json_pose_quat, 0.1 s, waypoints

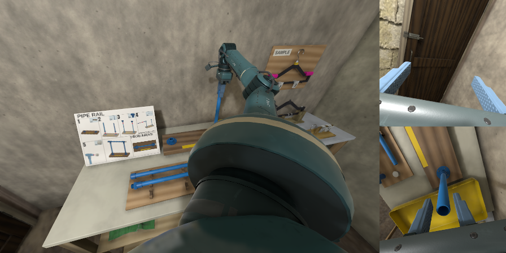R 267 -754 1164, 2 2 -100, 56 -83 0, 38. L 430 471 1386, 98 18 -7, 19 -98 11, 110. Base. Head -60 37. Camera 73 -75 1441, 40 -70 -60, -87 -50 0
{"right": {"position": [0.267, -0.754, 1.164], "rotation": [0.004, -0.956, -0.293, -0.014], "gripper": 0.038}, "left": {"position": [0.430, 0.471, 1.386], "rotation": [0.024, -0.724, -0.108, -0.681], "gripper": 0.110}, "base": [0.000, 0.000, 0.000], "head": [-1.047, 0.639]}

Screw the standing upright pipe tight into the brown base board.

{"right": {"position": [0.266, -0.755, 1.165], "rotation": [0.002, -0.955, -0.296, -0.001]}, "head": [-1.044, 0.640]}
